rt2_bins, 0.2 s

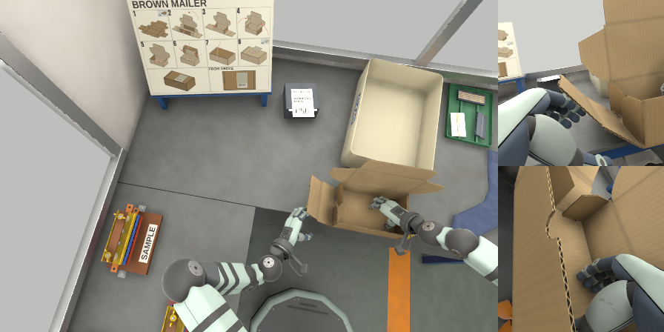R 547 -91 834, 1 0 -100, 75 66 1, 59, tips 13 4 104, 18 76 105, 3 75 105, -10 77 102. L 473 141 877, 38 -67 -64, -92 -18 -35, 57, tips 12 -4 105, 18 -73 106, 3 -75 106, -11 -75 102. Base. Camera 304 302 1827, 32 6 -94, 17 -98 0

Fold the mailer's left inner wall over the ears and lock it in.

0 128 128 128 128 128 128 75 128 128 128 128 128 128 129 129 129 128 128 128 130 123 137 144 117 108 71 128 128 128 128 128 128 128 128 128 128 128 128 128 128 128
